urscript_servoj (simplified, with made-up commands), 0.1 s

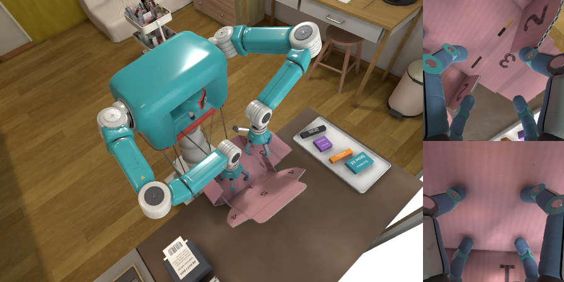R joints 79 29 -81 105 77 -82 49, 373 -42 775, 0 0 -100, 72 69 0, 82, tips 0 -47 123, 46 0 123, 0 48 123, -47 0 123. L joints 102 45 -97 117 94 -66 78, 377 108 847, 3 -1 -100, -98 21 -3, 75, tips 0 45 123, 45 0 123, 0 -44 123, -45 0 123. Torso joints 362. Base. Camera 741 -309 1739, -49 28 -82, 66 74 -14
right: servoj([1.3816, 0.5085, -1.4163, 1.8376, 1.3499, -1.4269, 0.8497])
right: rq_move(90)
right: set_thumb([0.000, -0.047, 0.123])
right: set_index([0.046, 0.000, 0.123])
right: set_middle([0.000, 0.048, 0.123])
right: set_ring([-0.047, 0.000, 0.123])
left: servoj([1.7766, 0.7864, -1.6986, 2.0503, 1.6360, -1.1520, 1.3675])
left: rq_move(104)
left: set_thumb([0.000, 0.045, 0.123])
left: set_index([0.045, 0.000, 0.123])
left: set_middle([0.000, -0.044, 0.123])
left: set_ring([-0.045, 0.000, 0.123])
set_torso([0.362])
set_base([0.000, 0.000, 0.0000])

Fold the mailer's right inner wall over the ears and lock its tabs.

right: servoj([1.3829, 0.5086, -1.4148, 1.8344, 1.3517, -1.4278, 0.8465])
right: rq_move(95)
right: set_index([0.042, 0.000, 0.124])
right: set_middle([0.000, 0.045, 0.124])
right: set_ring([-0.053, 0.000, 0.125])
left: servoj([1.7760, 0.7854, -1.6987, 2.0470, 1.6376, -1.1523, 1.3649])
left: rq_move(85)
left: set_thumb([0.000, 0.048, 0.123])
left: set_index([0.047, 0.000, 0.123])
left: set_middle([0.000, -0.050, 0.123])
left: set_ring([-0.047, 0.000, 0.123])
set_base([0.000, 0.000, -0.0005])
